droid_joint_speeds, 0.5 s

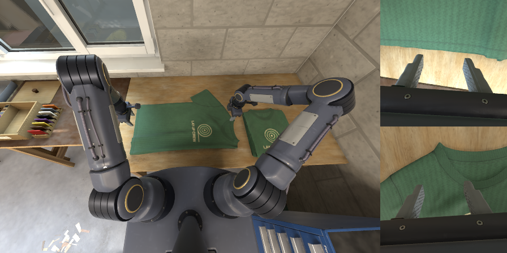R joints 35 53 32 95 -69 46 -53, 516 -281 859, 12 1 -99, -99 1 -12, 60. L joints -6 53 -37 95 25 28 -128, 504 337 860, 12 0 -99, -99 0 -12, 60. Torso joints 589. Base. Head -2 61. Camera 39 -3 1585, 48 -2 -88, -4 -100 0

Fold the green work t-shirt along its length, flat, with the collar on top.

[-0.18, 0.36, 0.03, -0.69, 0.22, 0.38, -0.36, 0.46, 0.05, 0.37, -0.07, -0.67, -0.06, 0.50, 0.25, 0.46, -0.003, 0.000, 0.000, 0.000, 0.00, 0.00]
